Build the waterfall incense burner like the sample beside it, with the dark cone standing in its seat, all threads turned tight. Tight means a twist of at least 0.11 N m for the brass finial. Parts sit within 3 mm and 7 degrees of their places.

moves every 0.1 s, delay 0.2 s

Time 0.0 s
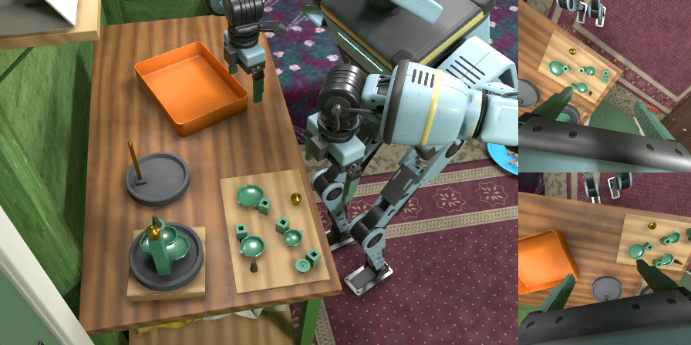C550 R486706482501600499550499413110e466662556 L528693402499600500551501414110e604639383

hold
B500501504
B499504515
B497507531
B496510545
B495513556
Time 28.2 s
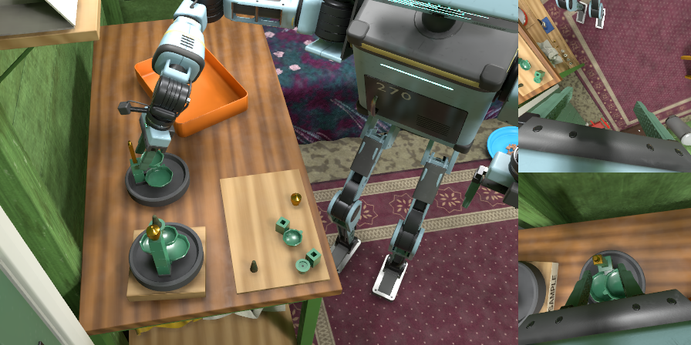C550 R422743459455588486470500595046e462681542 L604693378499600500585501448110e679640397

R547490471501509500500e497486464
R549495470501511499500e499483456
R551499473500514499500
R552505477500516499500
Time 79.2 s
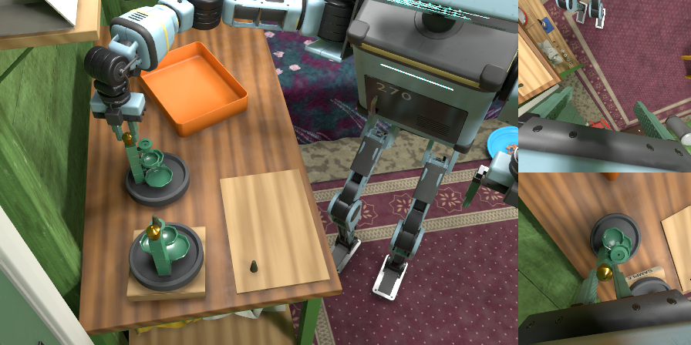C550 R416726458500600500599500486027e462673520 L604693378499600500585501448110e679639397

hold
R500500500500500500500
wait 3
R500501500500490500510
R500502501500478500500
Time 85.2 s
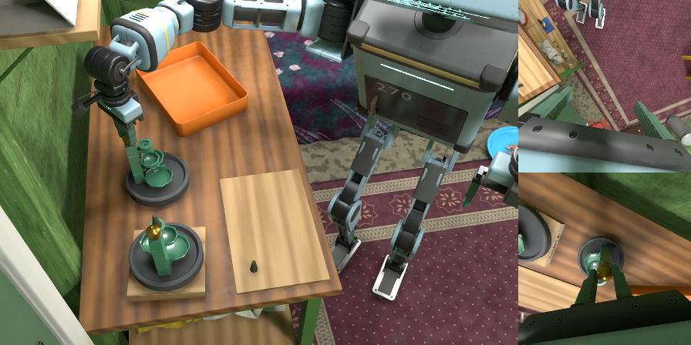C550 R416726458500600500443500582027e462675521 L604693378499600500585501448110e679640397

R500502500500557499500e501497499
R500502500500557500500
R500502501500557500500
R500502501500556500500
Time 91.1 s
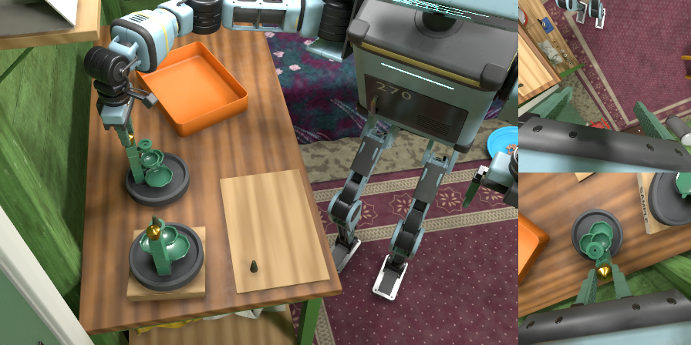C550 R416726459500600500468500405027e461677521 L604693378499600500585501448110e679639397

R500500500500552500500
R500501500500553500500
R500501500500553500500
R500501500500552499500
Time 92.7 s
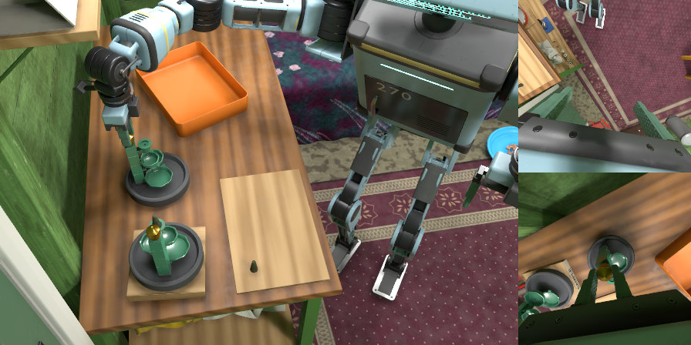C550 R416726458500600500518500598027e462675520 L604693378499600500585501448110e679639398

hold
R500501500500505500500
R500501500500511500500
R500501500500518500500
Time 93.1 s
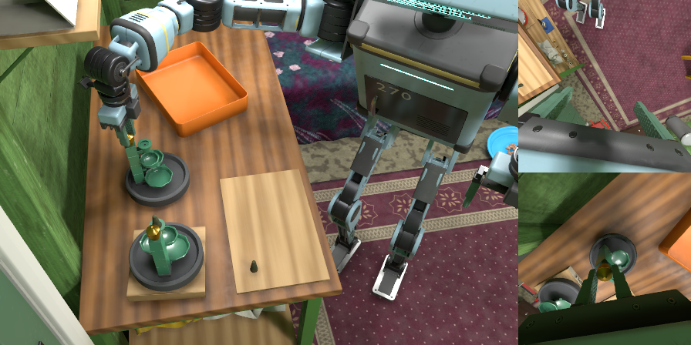C550 R416726458500600500526500597027e462675521 L604693378499600500585501448110e679639398

R500501501500524500500
R500501501500522500500
R500501500500517500500
R500501500500509500500
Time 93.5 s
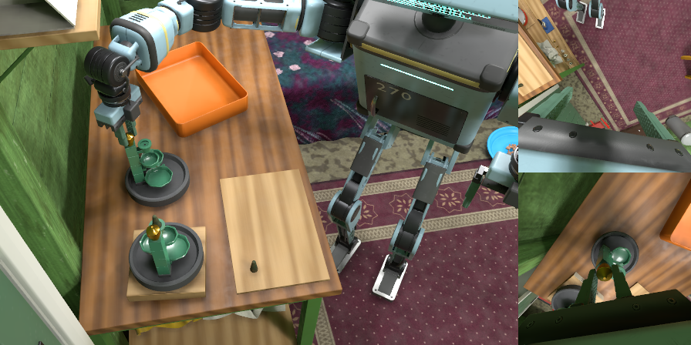C550 R416726458500600500553500585027e462675521 L604693378499600500585501448110e679639398

R500501500500503500500
hold
hold
R500501501500505500500
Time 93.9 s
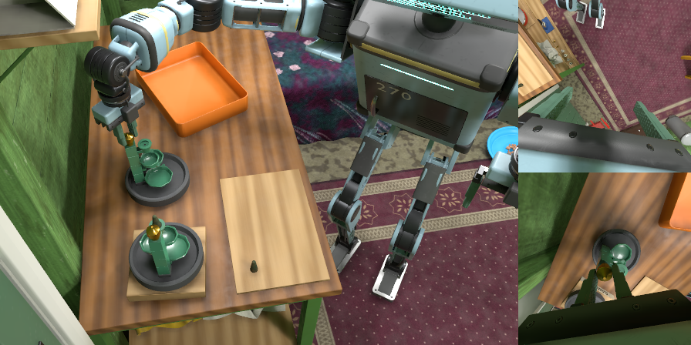C550 R416726458500600500560500580027e462675521 L604693378499600500585501448110e679639398

R500501501500511500500
R500501501500519500500
R500501500500525500500
R500501500500523500500
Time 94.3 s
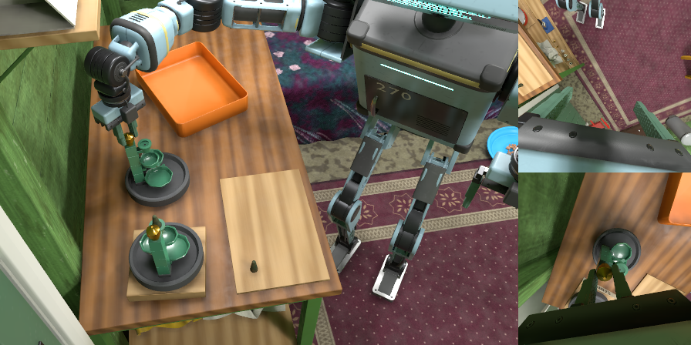C550 R416726458500600500569500573027e462675521 L604693378499600500585501448110e679639398

R500501501500517500500e500496499
R500501501500509500500 Le501503498
hold
hold
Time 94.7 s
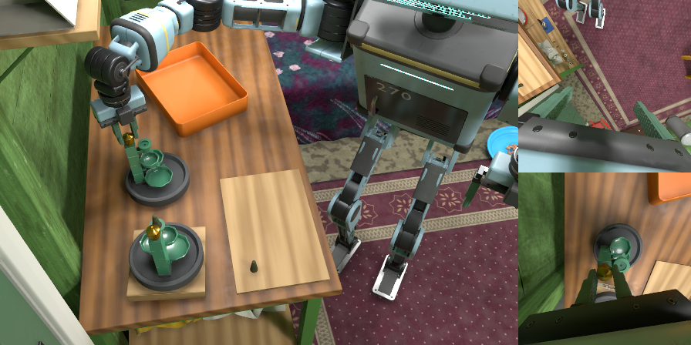C550 R416726458500600500587501550027e462674521 L604693378499600500585501448110e679639397

hold
R500501501500507499500
R500501501500513499500
R500500500501517500500
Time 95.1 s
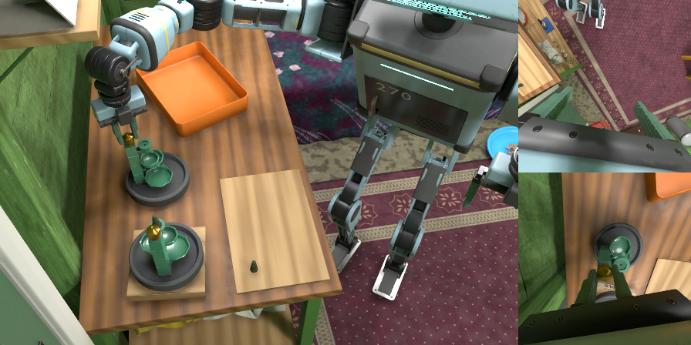C550 R416726458500600500588501548027e462674521 L604693378499600500585501448110e679639397

R500500500501517500500
R500500500500511500500
hold
hold
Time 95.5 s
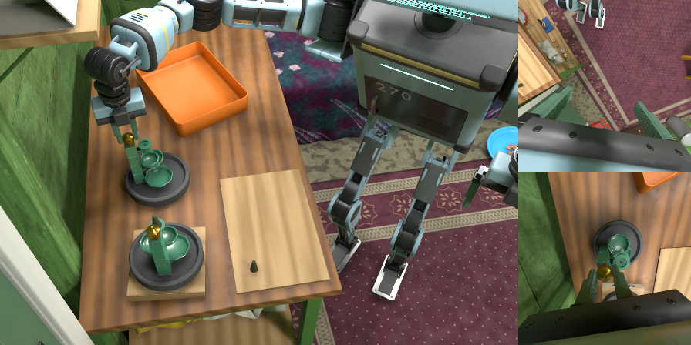C550 R416726458500600500596500527027e462674520 L604693378499600500585501448110e679639397

R500500501500501500513
hold
hold
hold
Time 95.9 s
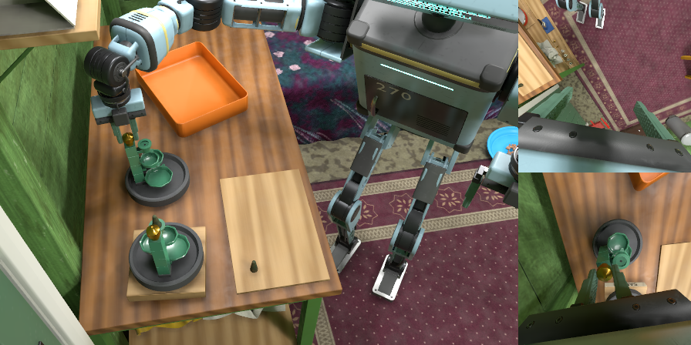C550 R416726459500600500596500526035e462674521 L604693378499600500585501448110e679639397

R500499499
R500491499
R501483499
R506478496501498500500
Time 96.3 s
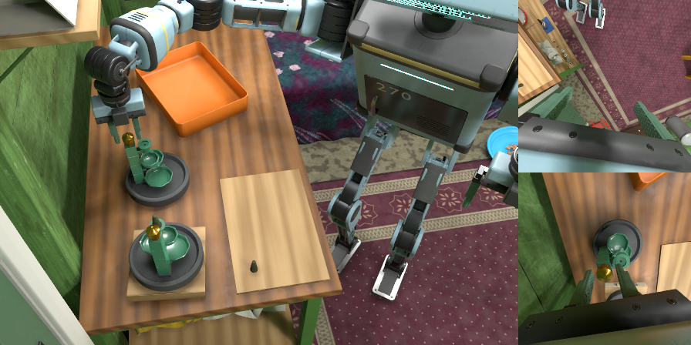C550 R416724459500600500597500526040e462674520 L604693378499600500585500448110e679639397

R513478490502495500500
R526486479503490501500
R538495469504485502500
R544503466505482503500
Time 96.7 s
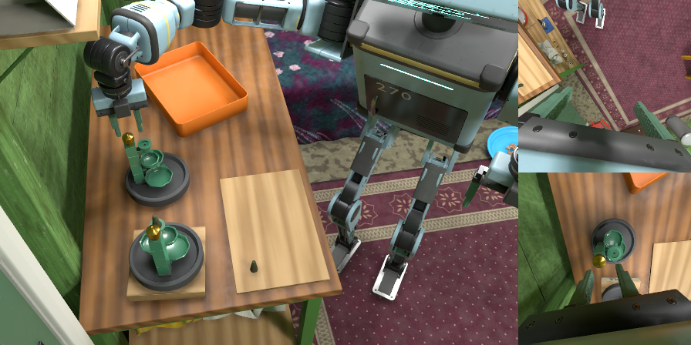C550 R424716452499600503593500536040e463670517 L604693378499600500585500448110e679639397

R544509466505479503500e505493477
R542516467506477503500
R540520467506475504500
R538524468505473505500
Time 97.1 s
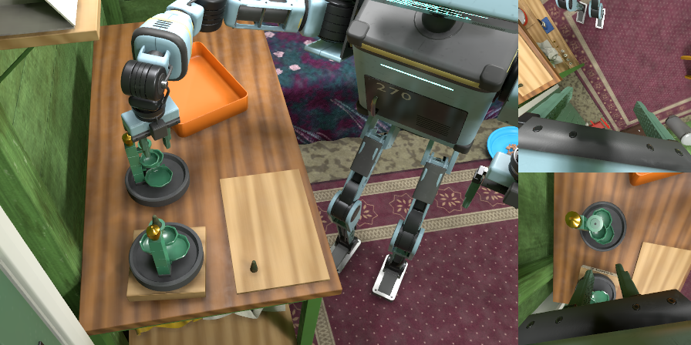C550 R441720438493599509579500561040e465668508 L604693378499600500585500448110e679640397

R537525468505473506500
R537526468504473507500
R538526467503473507500
R538526466503473507500
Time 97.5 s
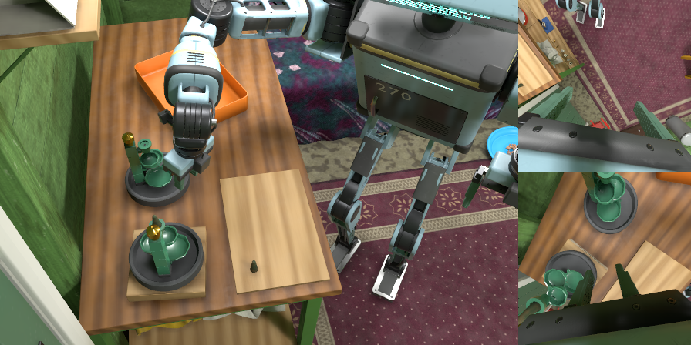C550 R457731424479597511548500587040e469670495 L604693378499600500585500448110e679640397

R537525466502473507500e517505466
R537525466501473507500e518505469
R537525466500474508500e520507468
R537524466499474508500
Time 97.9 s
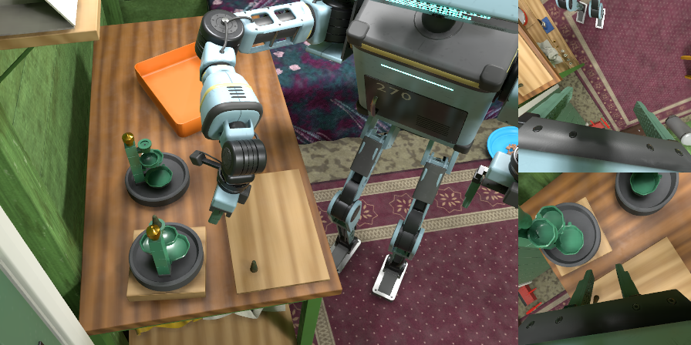C550 R476743407464593502504500600040e476672480 L604693378499600500585500448110e679639397

R534522469499476507500
R526516476499482504500
R516511485499489503500
R507505493499495501500
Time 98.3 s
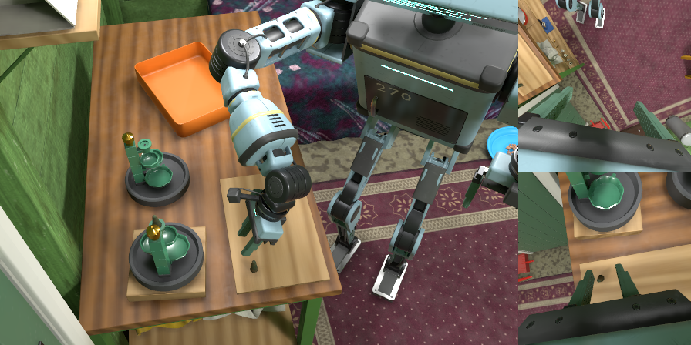C550 R488751395457590490475499597040e484677469 L604693378499600500585501448110e679640397

R502501498499498500500
hold
hold
hold
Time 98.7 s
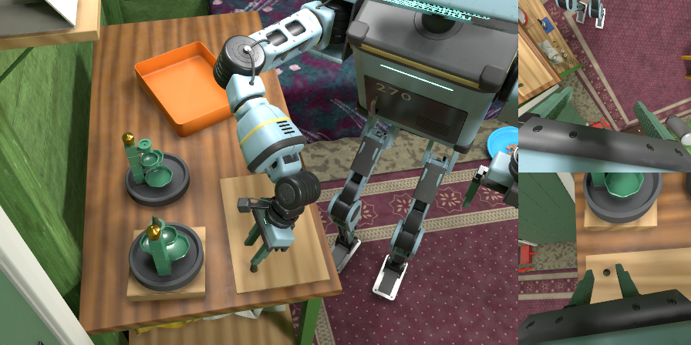C550 R490752394457589486470500595040e485677468 L604693378499600500585501448110e679640397

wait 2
R501510498
R501520497
R501526497
R501524497
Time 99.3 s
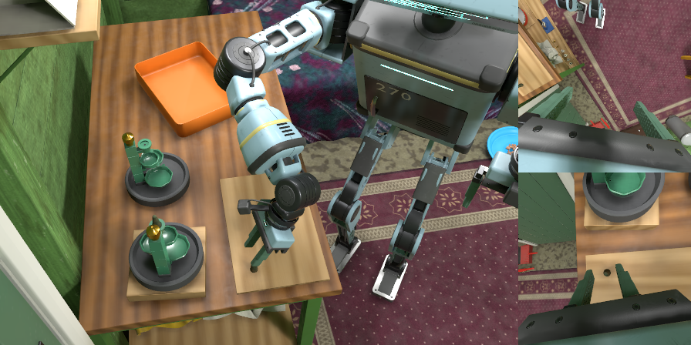C550 R490758393457589486470500595040e485680467 L604693378499600500585501448110e679640397

R501521499
R500515500
R500508500
hold
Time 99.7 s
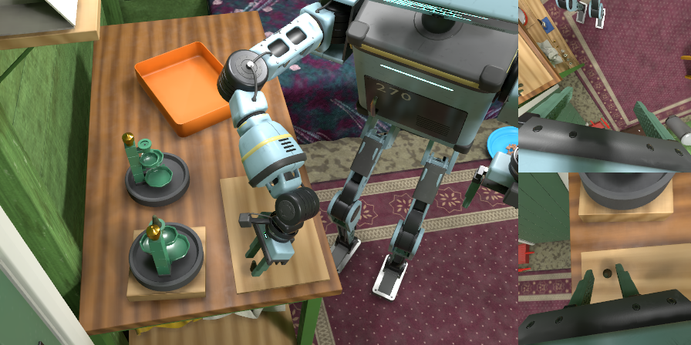C550 R490766392457589486470500595040e487685465 L604693378499600500585501448110e679640397

hold
hold
R500500500500500500497
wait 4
R500500500500500500497
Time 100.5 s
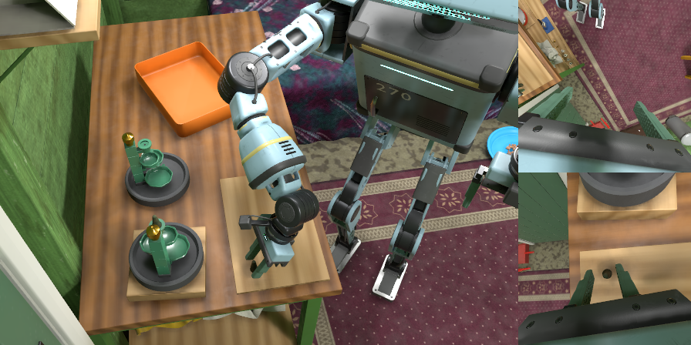C550 R490766392457589486470500595037e487686465 L604693378499600500585501448110e679640397

hold
R500500500500500500497
hold
R500500500500500500497
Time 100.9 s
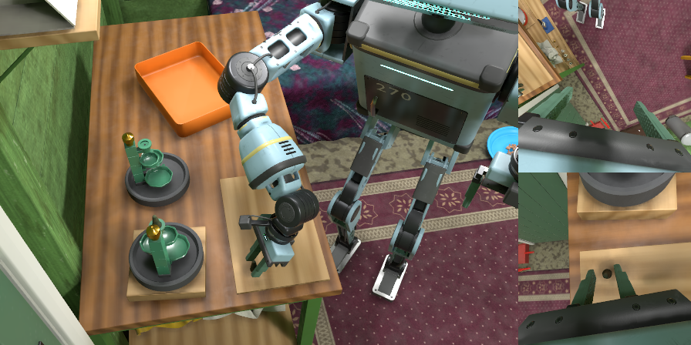C550 R490766392457589486470500595031e487686465 L604693378499600500585501448110e679640397

hold
R500500500500500500497
hold
R500500500500500500497
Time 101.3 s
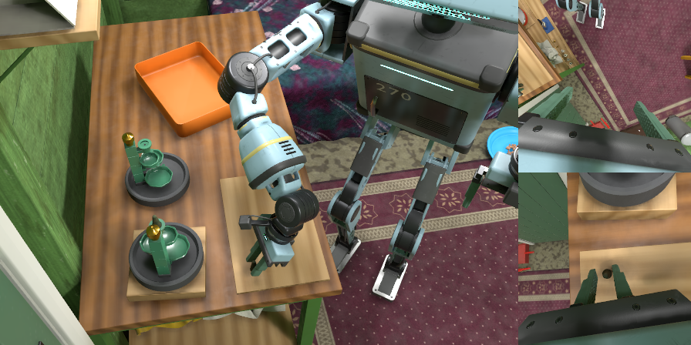C550 R490766392457589486470500595025e487686465 L604693378499600500585501448110e679640397

hold
R500500500500500500497
hold
R500500500500500500497
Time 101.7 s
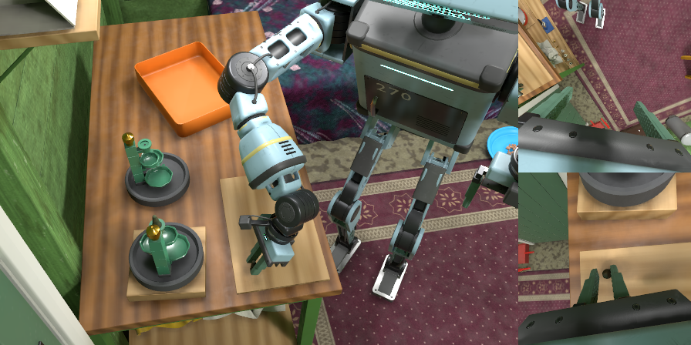C550 R490766392457589486470500595019e487686465 L604693378499600500585501448110e679640397

hold
R500500500500500500497
hold
R500500500500500500497
R500493500
R500481500e499486502
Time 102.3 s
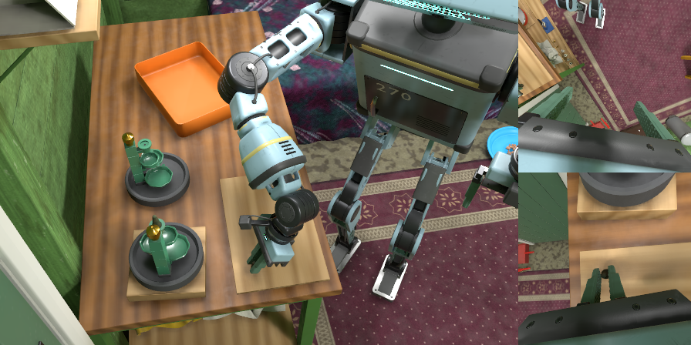C550 R490766392457589486470500595014e487686465 L604693378499600500585501448110e679640397

R498467502e496478506
R495454506e492471512
R486453517
R476463530
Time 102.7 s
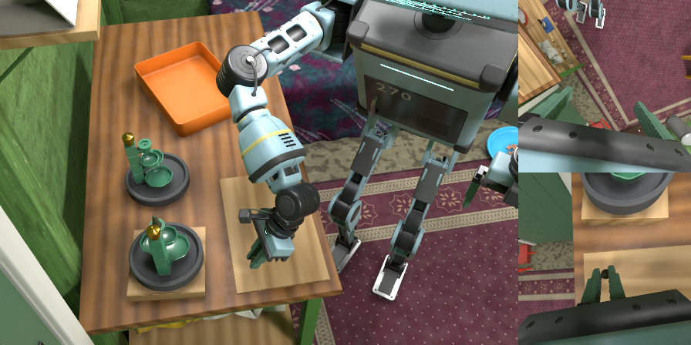C550 R489753393457589486470500595014e485677468 L604693378499600500585501448110e679640397

R468474539
R464481543
R464484544
R464484544e479491551
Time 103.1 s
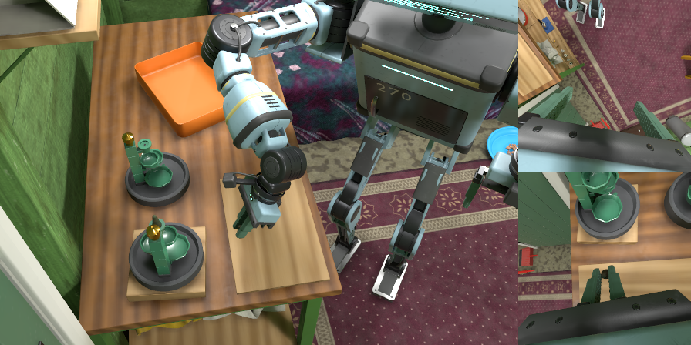C550 R479741406457589486470500595014e473669486 L604693378499600500585501448110e679640397

R464484544
R465483543
R464484544
R463484543e492504554
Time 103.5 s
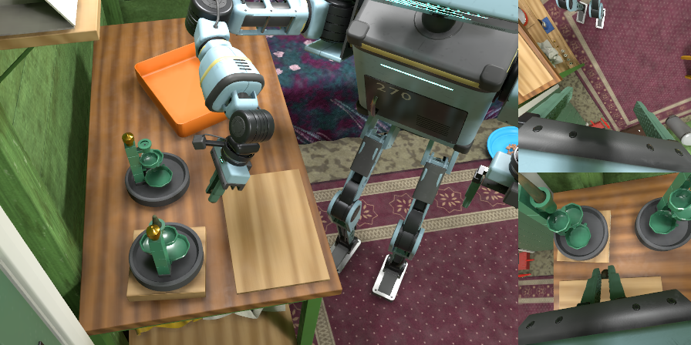C550 R463733426457589486470500595014e465667509 L604693378499600500585501448110e679640397

R463486543e496505551
R462489542e498511550
R461493540e500516545
R461497538e502519541
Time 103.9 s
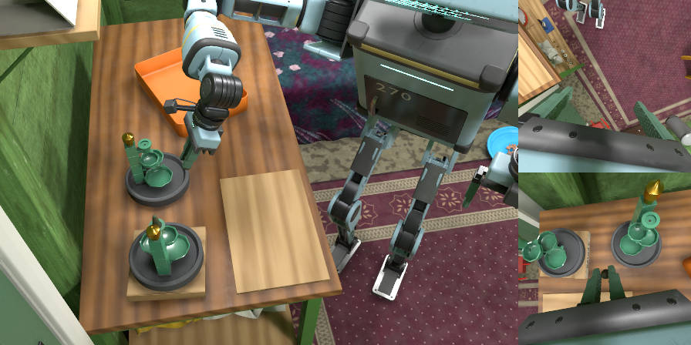C550 R445726448457589486470500595014e463671532 L604693378499600500585501448110e679640397

R466500531500500500500e503517532
R476500521
R487500512
R495501505
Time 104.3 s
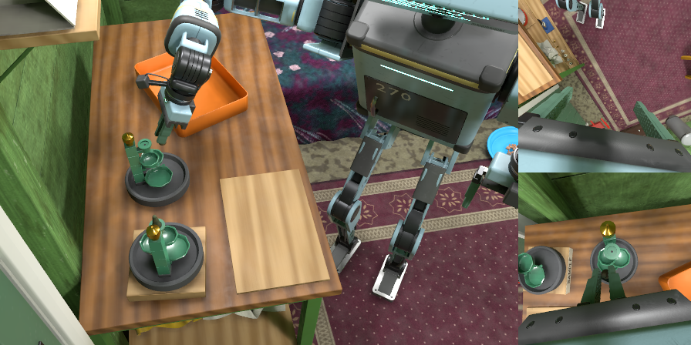C550 R430726462457589486470500595014e464677546 L604693378499600500585501448110e679640397

hold
hold
hold
hold
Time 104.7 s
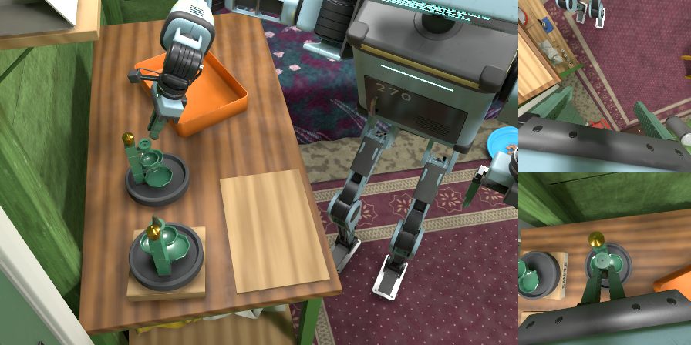C550 R429726463457589486470500595014e464678547 L604693378499600500585501448110e679640397

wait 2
R493500496
R486500493
R484500492
R487500494
R493501497
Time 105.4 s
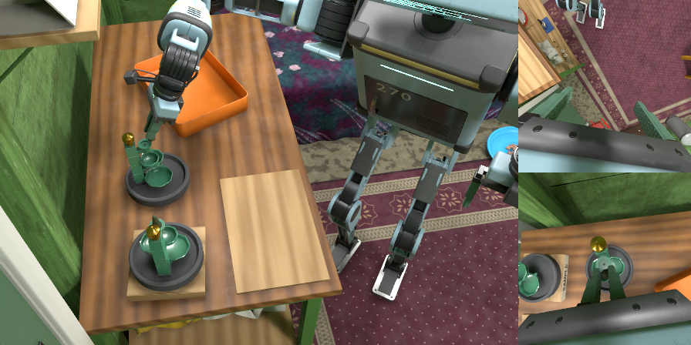C550 R425726461457589487470500595014e463677544 L604693378499600500585501448110e679640397

R498503499
hold
hold
hold
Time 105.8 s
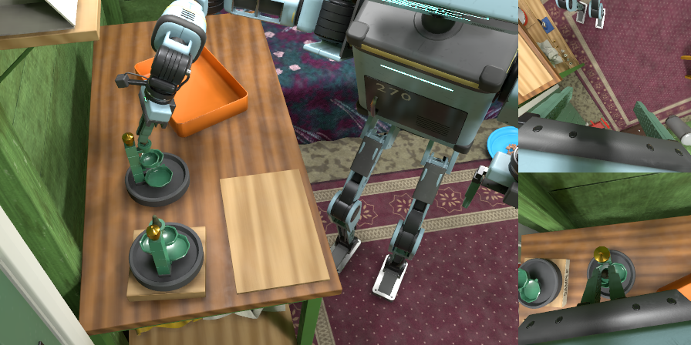C550 R423727460457589487470500595014e463677543 L604693378499600500585501448110e679640397

hold
R499500500
R499501500
R500503500
R500503500
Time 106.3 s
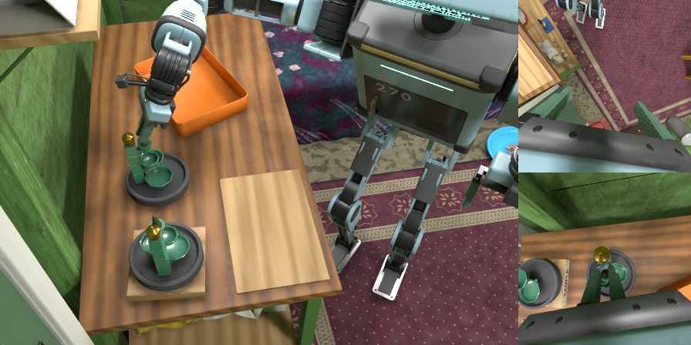C550 R422727460457589487470500595014e463677543 L604693378499600500585501448110e679640397

R500503500
R500504500
R500504501
R500503501
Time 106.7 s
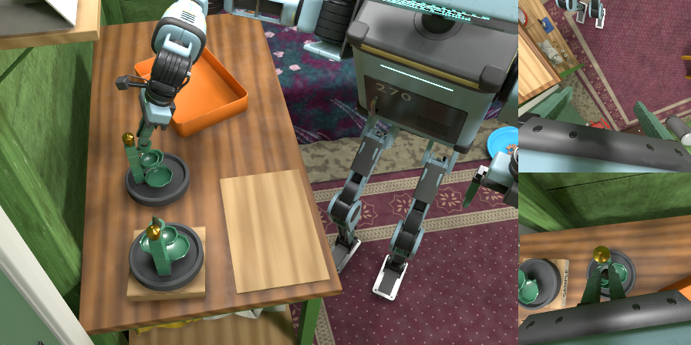C550 R422728460456589486470500595014e463677543 L604693378499600500585501448110e679640397

R500503500
hold
R500500500
hold
hold
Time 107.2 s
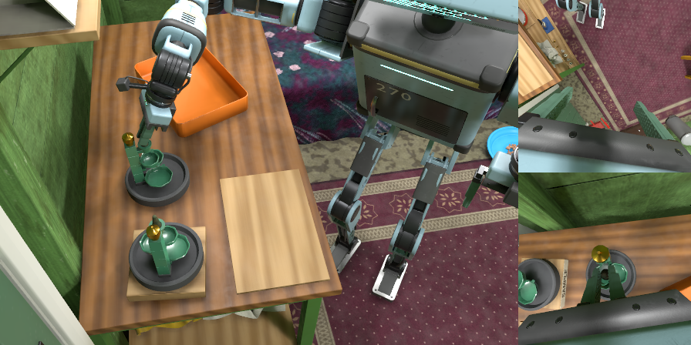C550 R422729460457589486470500595014e463678543 L604693378499600500585501448110e679640397

hold
hold
hold
R500500500500500500531
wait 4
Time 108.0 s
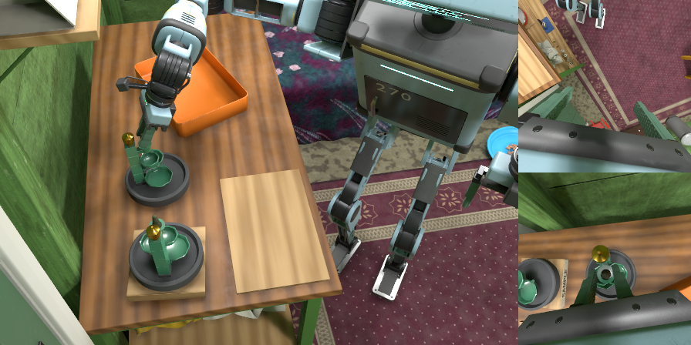C550 R422729460457589486470500595045e463678543 L604693378499600500585501448110e679640397

hold
R501498500
R505490501
R510481503
R516475506
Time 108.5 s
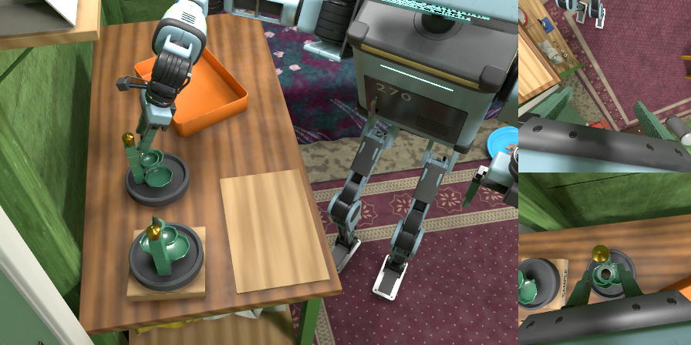C550 R423727460457589487470500595045e463677543 L604693378499600500585501448110e679640397

R523472508
R529472510
R531476510
R524482508
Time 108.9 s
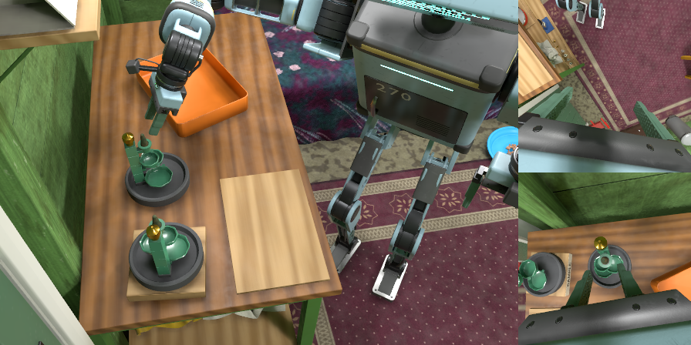C550 R433716463457589486470500595045e464676547 L604693378499600500585501448110e679640397

R515490505
R506496502
hold
R500500500
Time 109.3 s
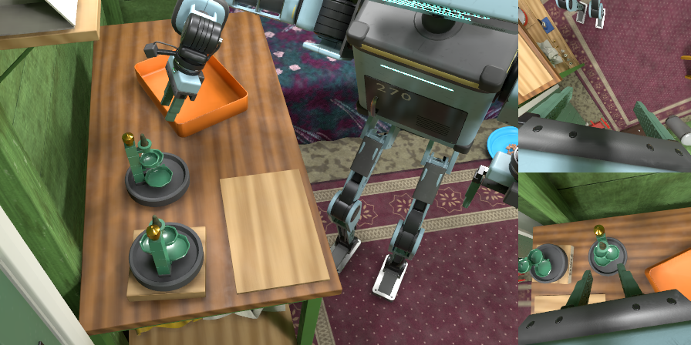C550 R440710466457589486470500595045e465676549 L604693378499600500585501448110e679640397

hold
hold
hold
hold
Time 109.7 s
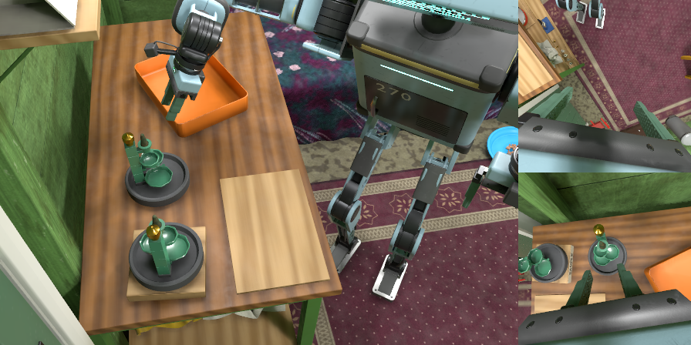C550 R440710466457589486470500595045e465676549 L604693378499600500585501448110e679640397

hold
hold
hold
hold
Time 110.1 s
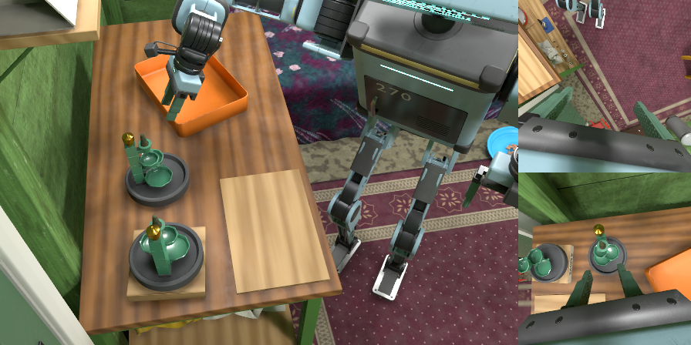C550 R440710466457589486470500595045e465676549 L604693378499600500585501448110e679640397

done
